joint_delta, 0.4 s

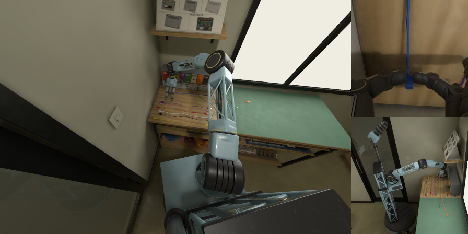R joints 22 68 44 71 -41 56 -139, 893 54 801, 1 13 -99, -95 30 3, 8, tips 0 -17 159, 30 108 170, 0 14 160, -30 102 173. Torso joints 484. Base. Camera 11 188 1625, 56 -12 -82, -21 -98 0

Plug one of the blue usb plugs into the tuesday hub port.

R502490504502504507499492t500523484i500492505m500466473r500492503 B500500500
